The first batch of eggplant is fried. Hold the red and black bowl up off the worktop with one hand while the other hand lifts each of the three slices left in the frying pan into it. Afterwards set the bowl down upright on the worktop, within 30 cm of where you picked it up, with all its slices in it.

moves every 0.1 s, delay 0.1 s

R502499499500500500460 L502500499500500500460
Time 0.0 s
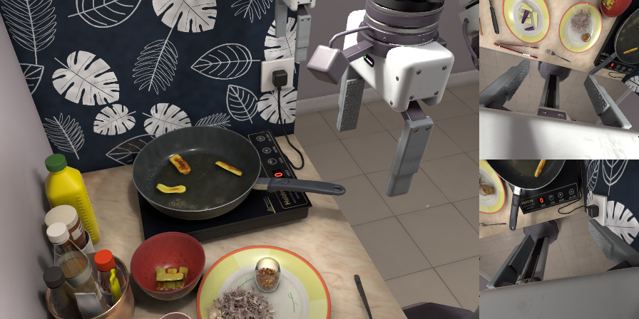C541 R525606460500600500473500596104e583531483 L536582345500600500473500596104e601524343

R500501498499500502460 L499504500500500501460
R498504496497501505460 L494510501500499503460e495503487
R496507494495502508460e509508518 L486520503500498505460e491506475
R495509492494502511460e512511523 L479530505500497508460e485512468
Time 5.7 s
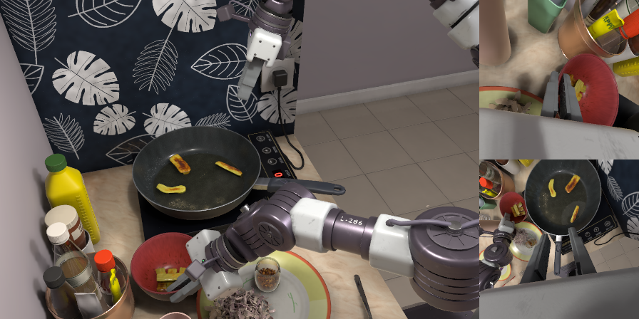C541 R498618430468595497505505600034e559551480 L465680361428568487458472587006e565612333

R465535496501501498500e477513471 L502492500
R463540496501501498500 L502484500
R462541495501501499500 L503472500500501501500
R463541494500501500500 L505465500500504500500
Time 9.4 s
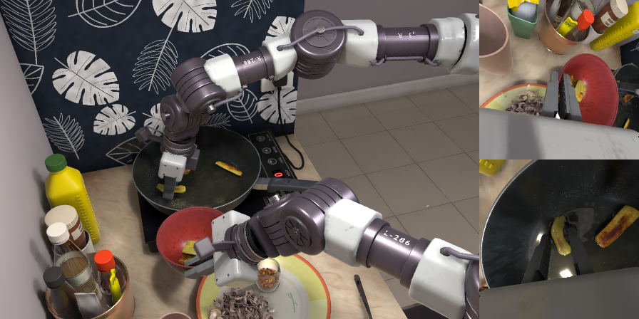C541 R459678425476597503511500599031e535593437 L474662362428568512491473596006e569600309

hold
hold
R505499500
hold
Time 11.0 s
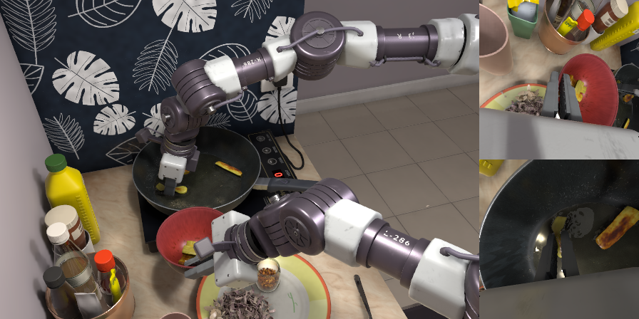C541 R458679426476597503510500599009e535594437 L474662362428568512491473596006e569600309

hold
R504493499500498500500
R504485497500495500500
R505472495499490500500
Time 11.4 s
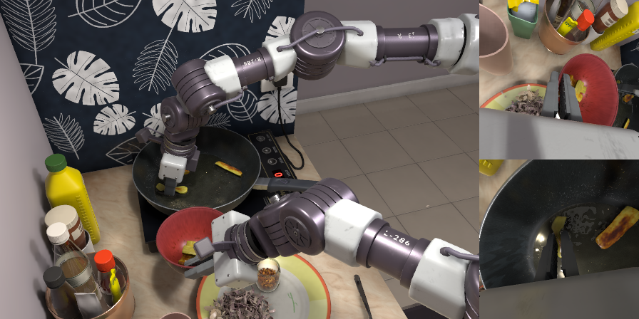C541 R459678425476597502509500600009e535593438 L474662362428568512491473596006e569600309

R508464492499485500500
R509463489499483500500
R510469485499482499500
R510475483499481499500
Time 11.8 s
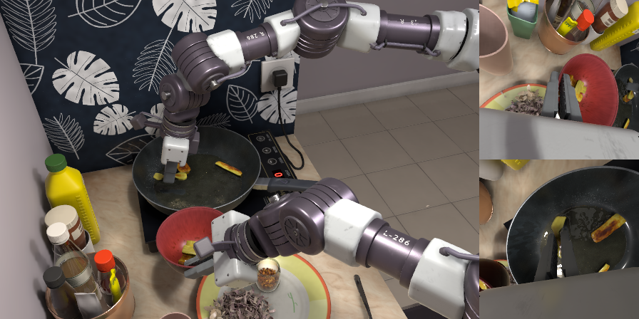C541 R460665422476597496490501600009e536583442 L474662362428568512491473596006e569600308

R511480480499481500500
R511484479499481500500
R512487479498481500500
R513488477498481500500
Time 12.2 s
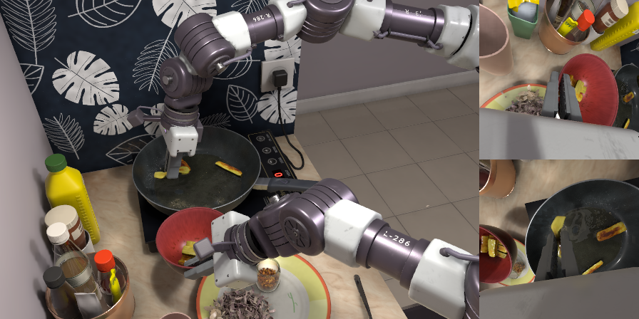C541 R463657415478597489463503593008e537577443 L474662362428568512491473596006e569600308

R513490478499481499500e502492489
R512490477499481499500e502492485
R513490477499481500500e501495486
R513490476498481500500e500500485
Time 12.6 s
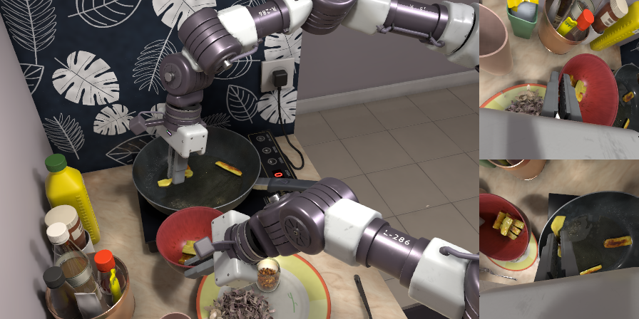C541 R467653405483597481439505579008e538572441 L474662362428568512491473596006e569600309

R513490477498481500500e499503481
R512490478499481500500
R513491478499481500500
R513490477499481500500
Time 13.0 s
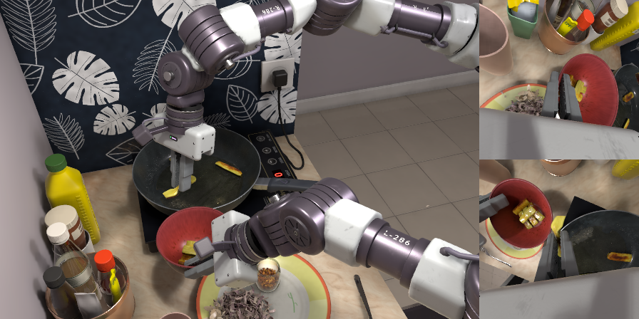C541 R471649396489596475419506559008e539571437 L474662362428568512491473596006e569600309

R513491478499481499500
R513492478498481500500
R513497478498481500500
R512505480499482500500
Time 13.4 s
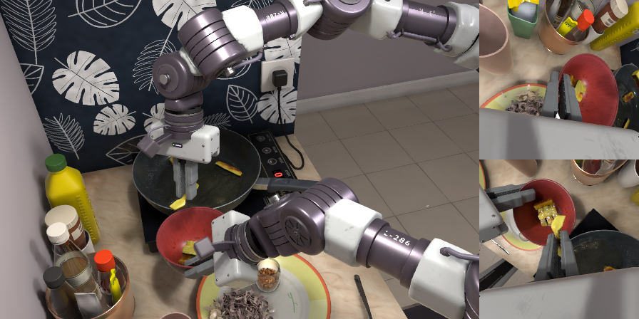C541 R476645386497596472406507534008e540570429 L474662362428568512491473596006e569600309

R512514482499482500500
R509521487499486500500
R507527492499490500500
R505529495499492500500
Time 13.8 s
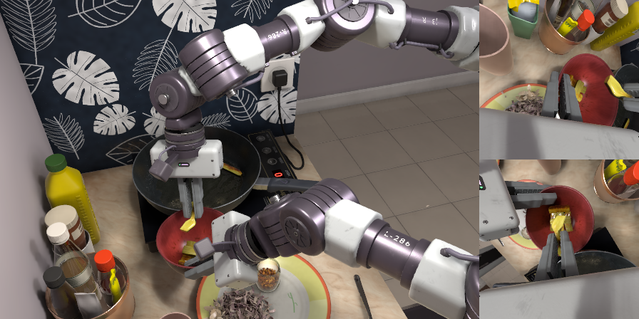C541 R479650379505595470401508509008e540573422 L474662362428568512491473596006e569600309

R505529497499494500500
R504523498500495500500
R504516498500496500500
R503508499
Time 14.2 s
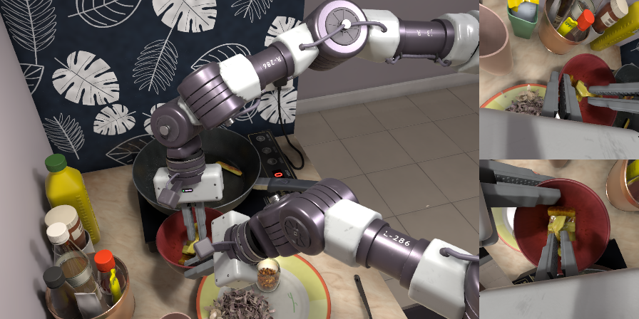C541 R480662377509595470400509499008e538581420 L474662362428568512491473596006e569600309

hold
R503499501
hold
R503499501500500501517
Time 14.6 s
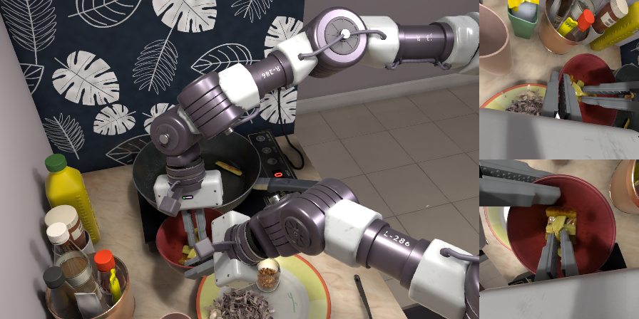C541 R480665376509595471400509497008e538583419 L474662362428568512491473596006e569600308

hold
hold
R503499500
hold
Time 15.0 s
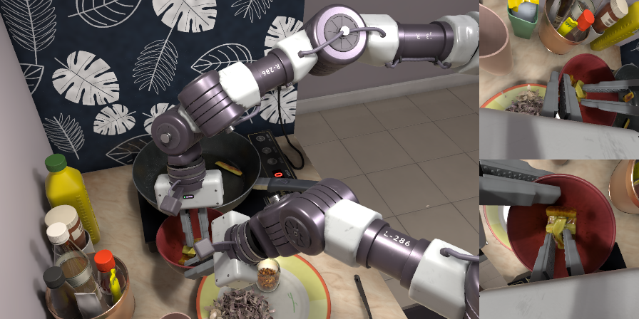C541 R480665377508595471400508497021e538583420 L474662362428568512491473596006e569600309

hold
R503498501
R504492502500498500500
R504484504500495501500
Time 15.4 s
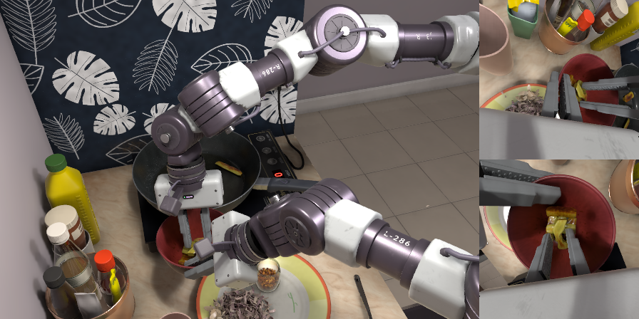C541 R480664377508595471400508497025e538583420 L474662362428568512491473596006e569600309

R505473509501491502500
R506467516502487502504
R508474527502485503500
R510486537502484503500e501485518
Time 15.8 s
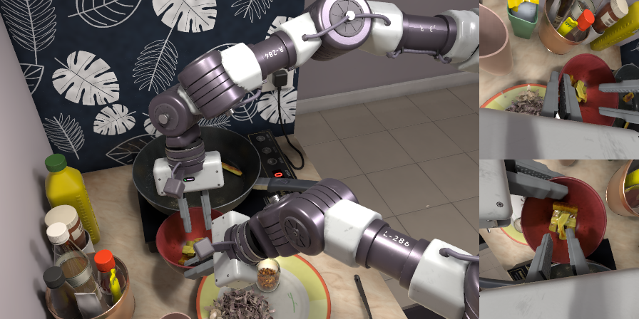C541 R481655380510596473401506485026e539575421 L474662362428568512491473596006e569600309

R511499548503484503500e498494525
R512507551503483503500e497500529
R513512554503483503500e497503533
R513512554503483502500e499504533
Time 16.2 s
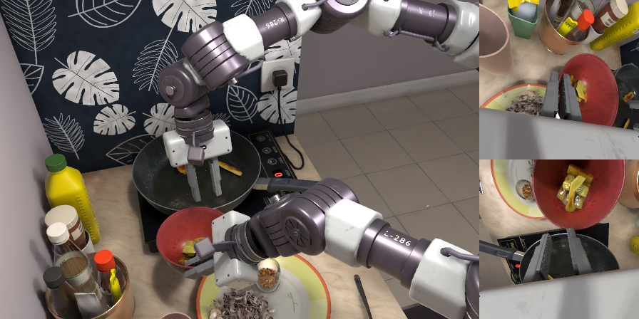C541 R485653398511597479408502462029e539569434 L474662362428568512491473596006e569600309

R513511554503483502500e499509531
R512511553503484503500e500511533
R512513551503484503500e502510533
R512517548503483503500e503510530
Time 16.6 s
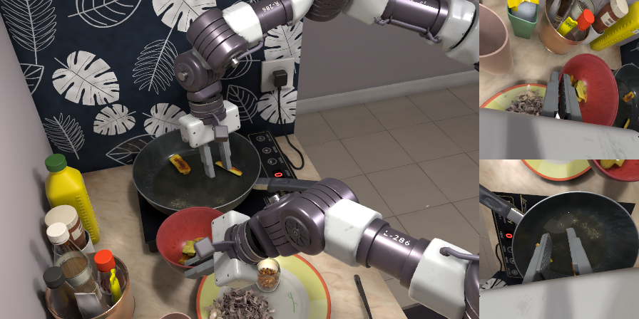C541 R489658421511598485420500441029e540571451 L474662362428568512491473596006e569600309

R510523541503484503500e501515523
R507527531502486502500e499519515
R505525519502489502500e498518508
R503519510502493502500e497515502
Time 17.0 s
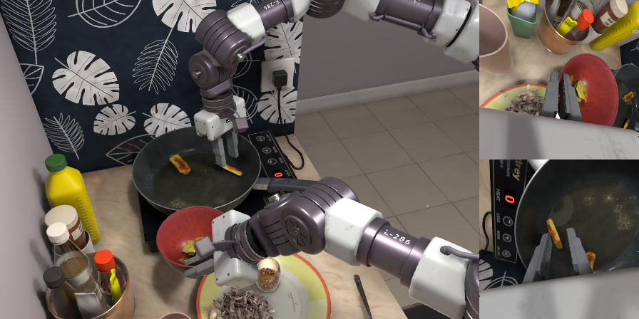C541 R492668438510599490435499424029e541576464 L474662362428568512491473596006e569600308

R502508503501497501500
hold
hold
hold
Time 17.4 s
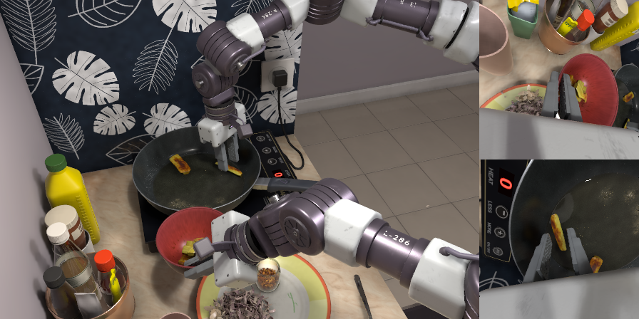C541 R492673441509599492441500420029e541579466 L474662362428568512491473596006e569600308

hold
R502499499
R503502499
R504506498500499500500
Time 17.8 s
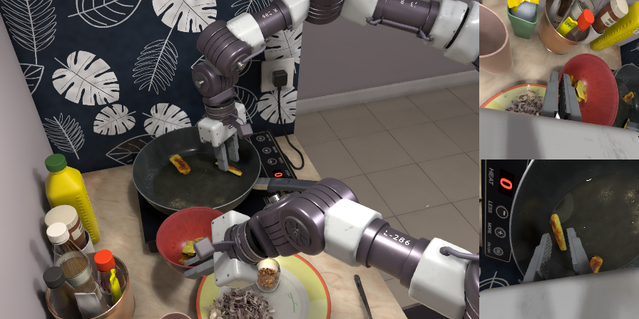C541 R493673441509599492440500420029e541579466 L474662362428568512491473596006e569600308

R504510498
R503512498
R502510499
R501505499
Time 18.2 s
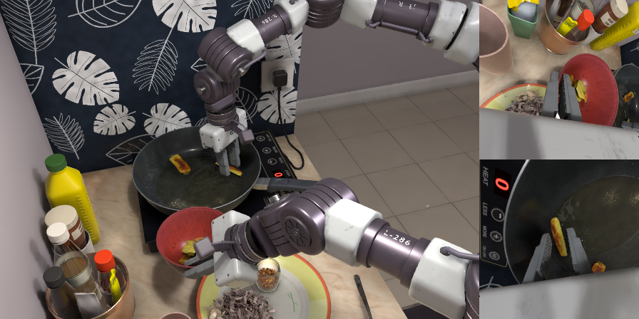C541 R493677441510599492441500419029e541581466 L474662362428568512491473596006e569600308

R502502499501500500489
R502503499
R502503500500500500500
hold
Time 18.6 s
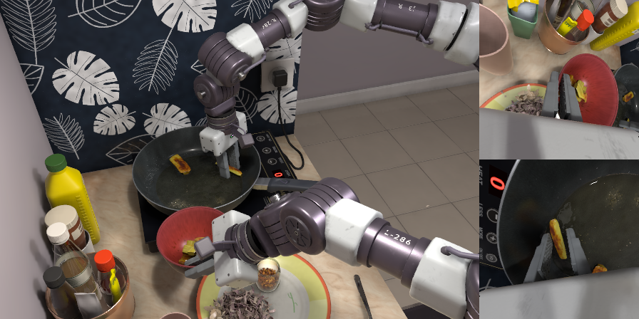C541 R493678440510599493441500419024e540582465 L474662362428568512491473596006e569600308

R503502501
hold
R503501501500500500492
hold
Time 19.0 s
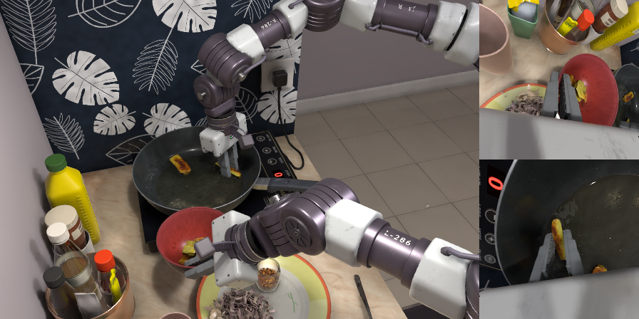C541 R493679440509599493441500419017e540583465 L474662362428568512491473596006e569600309

R502501500
R502500499500500500497
hold
R502500499
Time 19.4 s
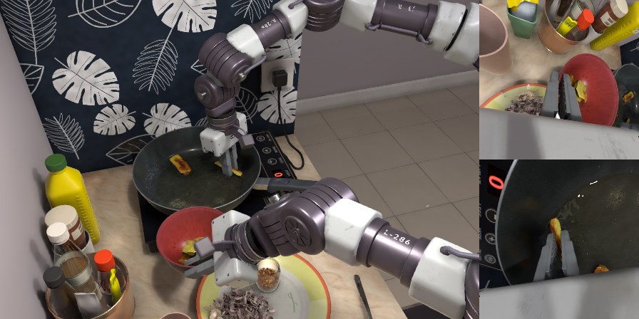C541 R493679441509599493441500419009e540583466 L474662362428568512491473596006e569600309

R501497499
R501491498
R501480496
R501467493499499501500
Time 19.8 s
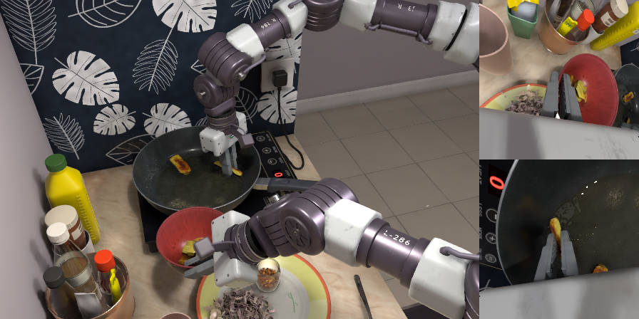C541 R493678441510599493441500419009e540582466 L474662362428568512491473596006e569600308

R500459486
R499457478499498501500
R496462467498498501500
R493470456498498501500
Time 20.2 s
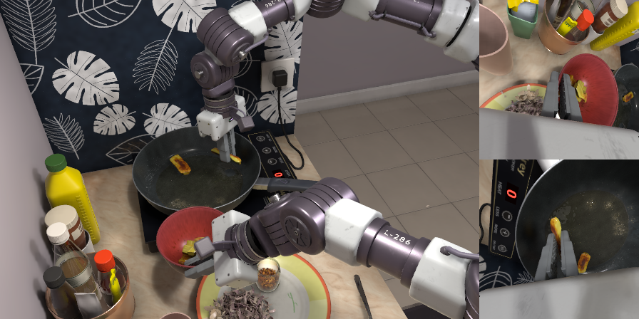C541 R492663435508599492443498418009e542574463 L474662362428568512491473596006e569600308

R493478451498498501500
R492481447498497501500
R492483448498497501500
R493483447498497501500
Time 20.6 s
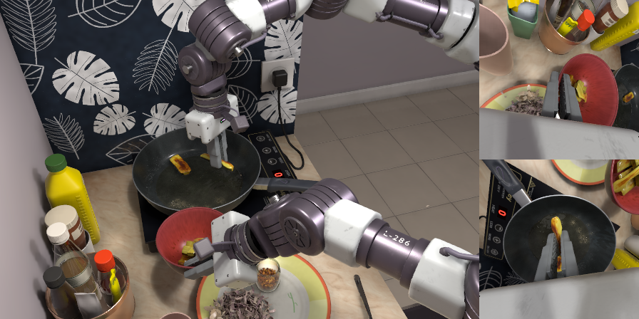C541 R488652416507599489445494416009e540569447 L474662362428568512491473596006e569600309

R493484448498498502500
R493486449498498502500e506507439
R494494453498498502500e507512446
R496506462498498502500
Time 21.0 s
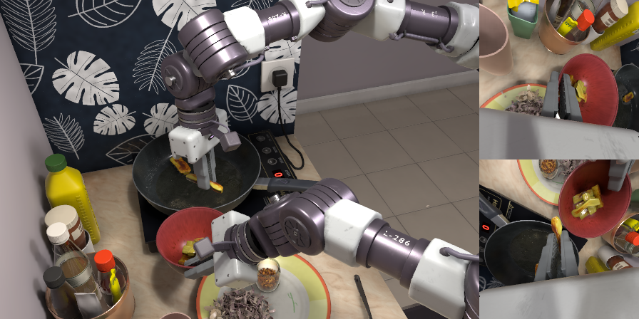C541 R484646394506599486449491415008e540570424 L474662362428568512491473596006e569600309

R498519475498499501500
R499526487
R500528495499500501500
R502529497499499501500
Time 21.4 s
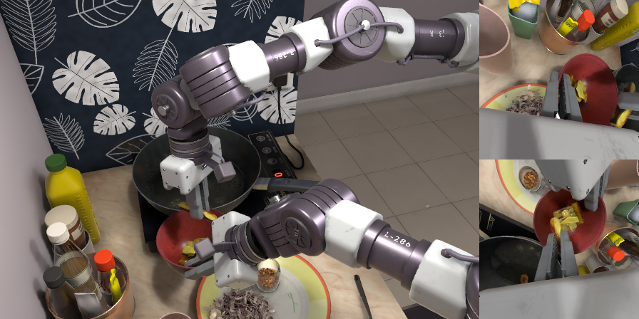C541 R481652381506599484450489414008e541577412 L474662362428568512491473596006e569600309

R503525498
R502519498
R503511499
R504505500
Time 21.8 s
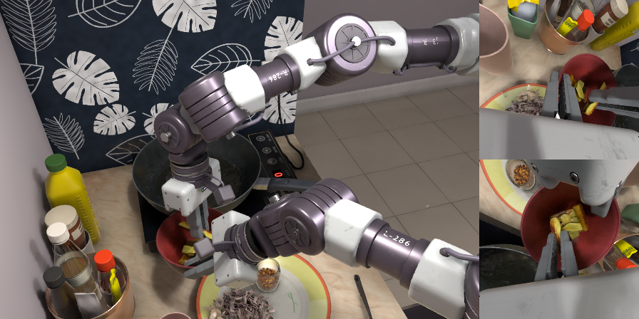C541 R481663380505599484451488413008e540584412 L474662362428568512491473596006e569600309

hold
hold
hold
hold
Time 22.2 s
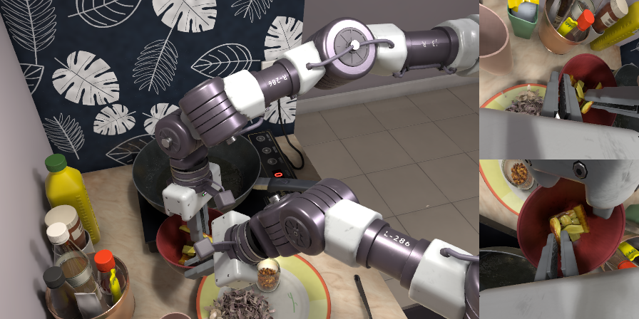C541 R481664380505599484451488413008e540584412 L474662362428568512491473596006e569600309

R503499501
hold
R503499502
hold
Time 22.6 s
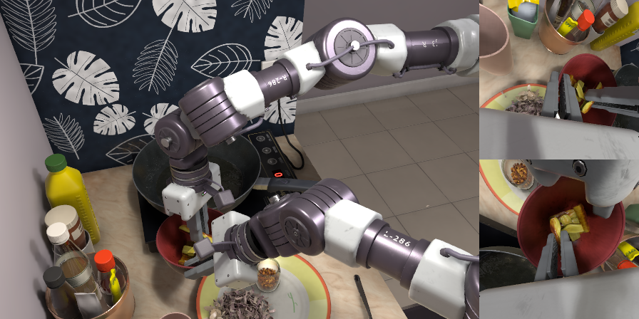C541 R481664380505599484451488413008e540585412 L474662362428568512491473596006e569600309

hold
hold
hold
hold
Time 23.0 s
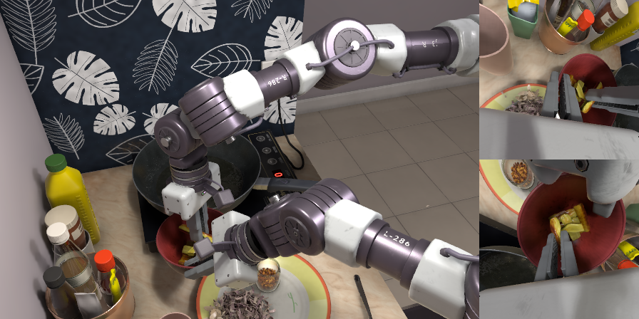C541 R481664380505599484451488413008e540585412 L474662362428568512491473596006e569600309

hold
hold
hold
R504499500500500501513
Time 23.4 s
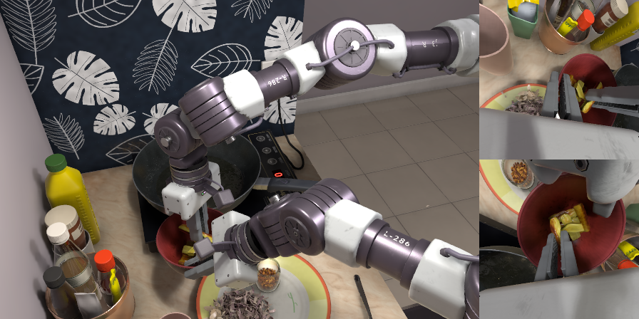C541 R481664380505599484451488413008e540585412 L474662362428568512491473596006e569600309

hold
R504499501
hold
hold
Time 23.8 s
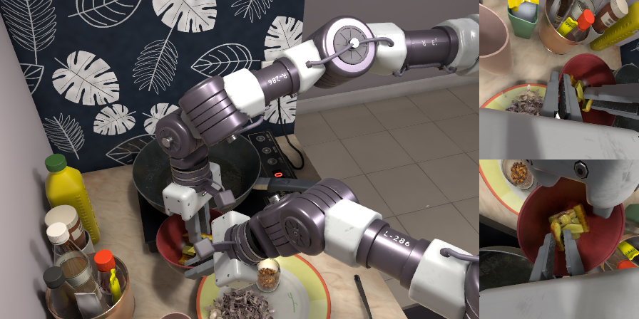C541 R481664380504599484452488413021e540584412 L474662362428568512491473596006e569600309

R503494502
R503486504501501501500
R501475510503503502500
R499466518505505503524
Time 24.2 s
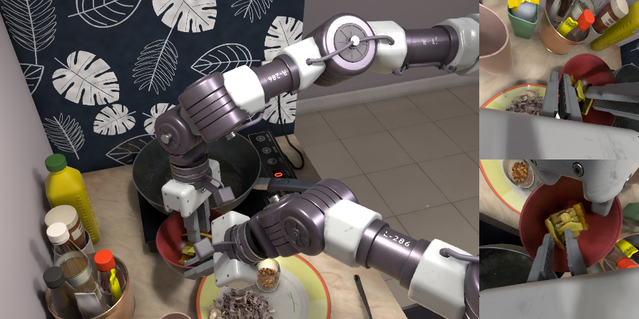C541 R480662381504599484451488414021e540582413 L474662362428568512491473596006e569600309

R495473532506506504500
R492488544506506505500
R489502552506506504500
R489508553506505504500
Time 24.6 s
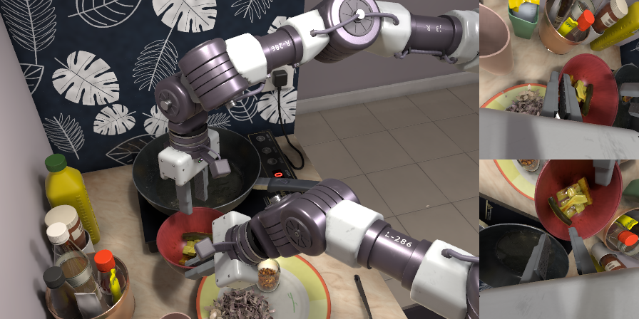C541 R477652392497600492445492417039e540574419 L474662362428568512491473596006e569600308

R489511553506505504500
R489510552506505504500
R489510552506505504500
R489510551506505504500
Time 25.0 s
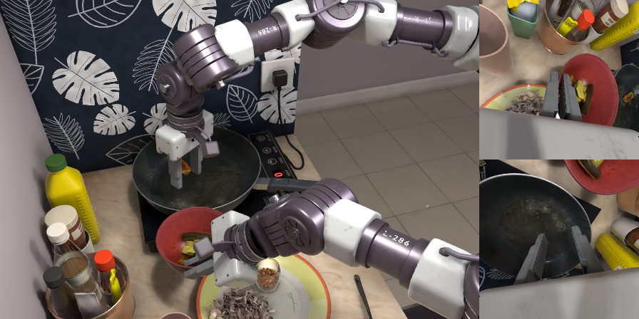C541 R471656415492600501439495421045e538575431 L474662362428568512491473596006e569600309

R489511551506505504500
R489513547505505504500e495522508
R491519543506506505500e495527507
R494525534506505505500
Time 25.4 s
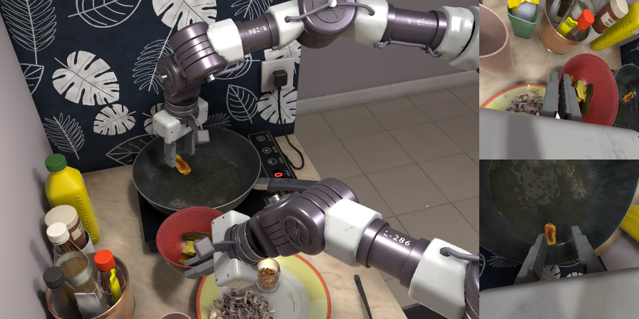C541 R465661436487599509434498425045e537580438 L474662362428568512491473596006e569600309

R497523523505504503500
R499517512503503502500e496524492
R502509503e498517492
R504503501e499510494
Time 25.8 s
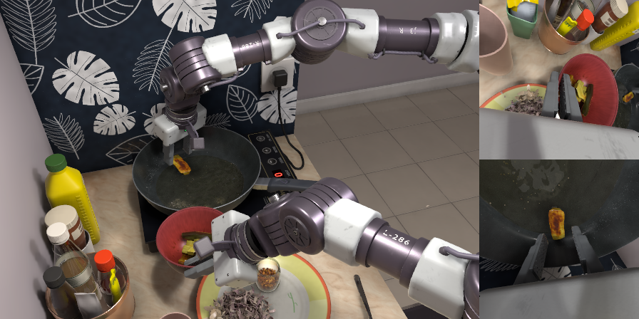C541 R462670447483597516429500429045e535589440 L474662362428568512491473596006e569600308

Re500504495
hold
hold
hold
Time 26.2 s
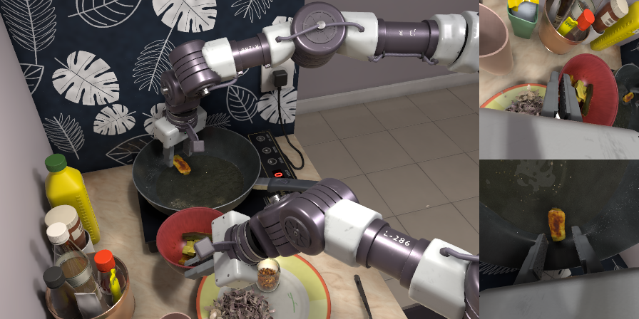C541 R462672447483597517429500429045e535590440 L474662362428568512491473596006e569600308

hold
R504499499
R505498498
hold
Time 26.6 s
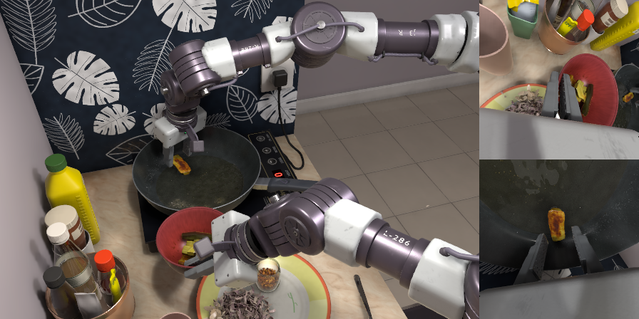C541 R462672447483597517429500430045e535590440 L474662362428568512491473596006e569600308

hold
hold
hold
hold
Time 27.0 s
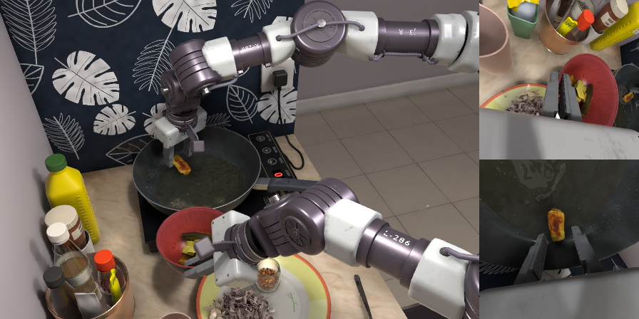C541 R462671447483597517429500430045e535589440 L474662362428568512491473596006e569600308

hold
hold
hold
hold
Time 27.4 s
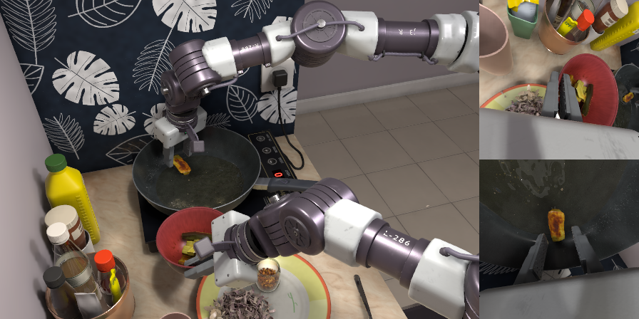C541 R462671447483597517429500429045e535589440 L474662362428568512491473596006e569600308

hold
hold
hold
hold
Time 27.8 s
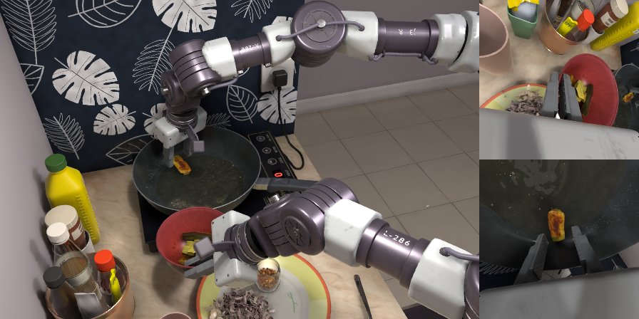C541 R462671447483597517429500429045e535589440 L474662362428568512491473596006e569600308

hold
hold
R505504499501500501497
R506510498
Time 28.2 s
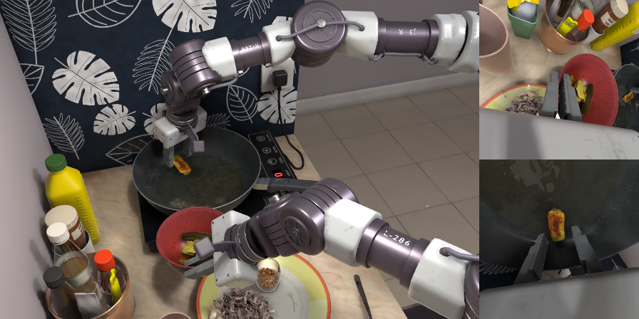C541 R462671447483597517429500429045e535589440 L474662362428568512491473596006e569600308

R506513499
R505512500500500500500
R504508500
R504504500500500500486
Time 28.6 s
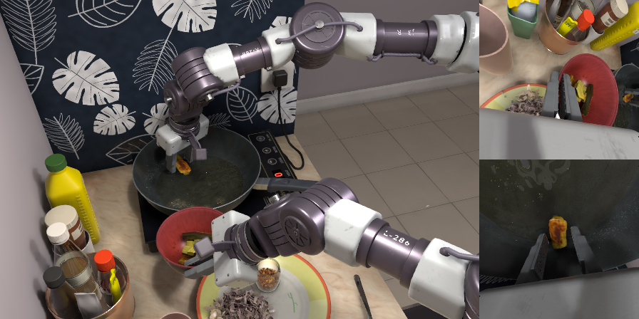C541 R463676447482597517429500429042e535591442 L474662362428568512491473596006e569600308

R503503499
R503504500500500500476
R503503500
hold
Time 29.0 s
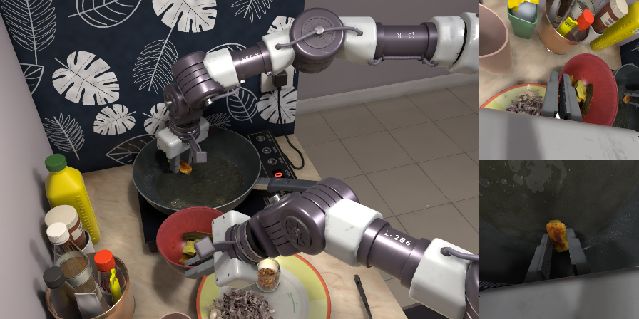C541 R463678446483597517429500429023e535593440 L474662362428568512491473596006e569600309

hold
R504500500
R504494499499499500497
R504486497498499500500
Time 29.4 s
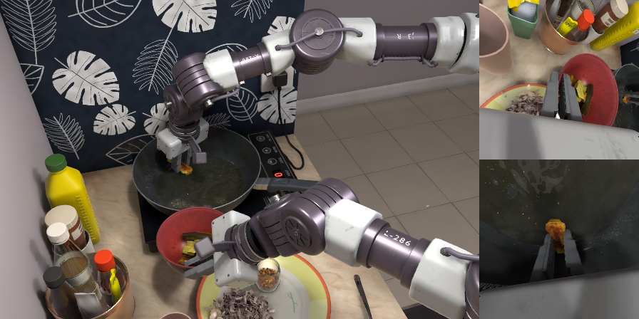C541 R462678446483597517429500429017e535593440 L474662362428568512491473596006e569600309

R505471493496498500500
R508460486495496499500
R512456474493495499500
R515462461492494498500
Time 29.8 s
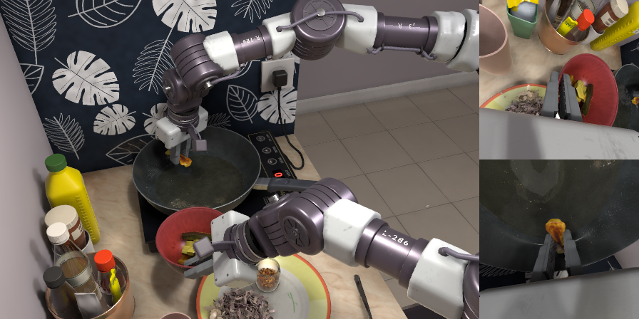C541 R463668444483598512432497427016e536585444 L474662362428568512491473596006e569600308

R517472452492494498500
R518480445491494498500
R519484442491494498500
R519485441491494498500
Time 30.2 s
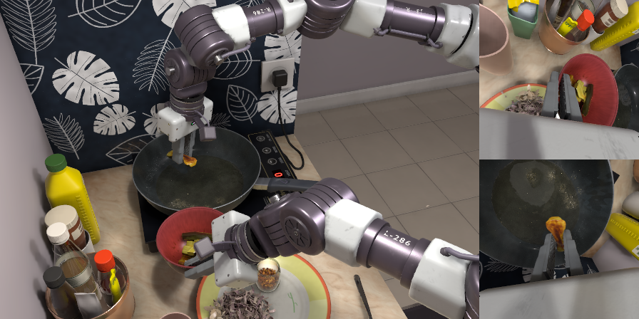C541 R468656425484599499438489422016e538576445 L474662362428568512491473596006e569600308

R519484440492494498500
R519485442492494498500
R518487443491494498500
R517493447491494499500
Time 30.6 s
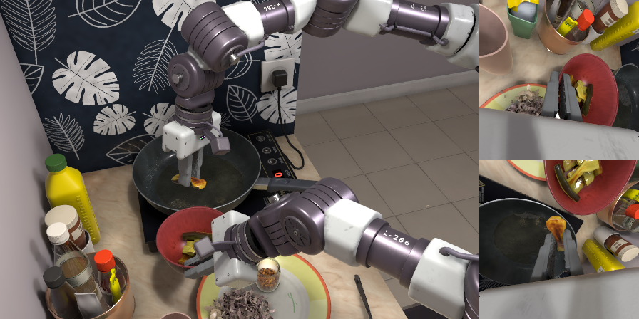C541 R475649400487598486445481419016e538573439 L474662362428568512491473596006e569600309

R514506456492495499500
R510519470494496499500
R507527483496497499500
R505528491496497499500
